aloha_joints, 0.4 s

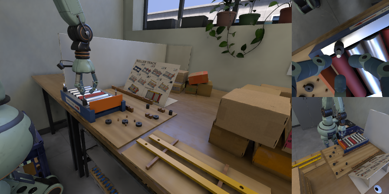R joints -7 9 140 -3 23 -20, 286 39 898, 0 0 -100, 86 50 0, 29, tips 0 -23 147, 19 11 147, -19 11 147. Torso joints 264. Base. Camera 15 -581 1108, 71 62 -34, 67 -74 6
[-0.129, 0.162, 2.435, -0.053, 0.403, -0.352, 0.20, 0.000, -0.023, 0.147, 0.019, 0.011, 0.147, -0.019, 0.011, 0.147, 0.264, 0.000, 0.000, 0.000]

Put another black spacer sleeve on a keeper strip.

[-0.013, 0.288, 2.177, -0.023, 0.535, -0.634, 0.22, 0.000, -0.024, 0.147, 0.020, 0.011, 0.147, -0.021, 0.012, 0.147, 0.263, 0.000, 0.000, 0.000]
